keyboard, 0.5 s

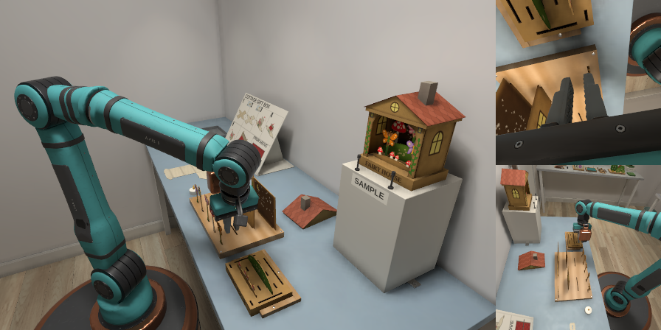R -60 492 642, -12 95 27, -91 0 -42, 15. Camera 587, -2 44 90, 100 3 0

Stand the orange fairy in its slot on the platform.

> a24 f3 w28
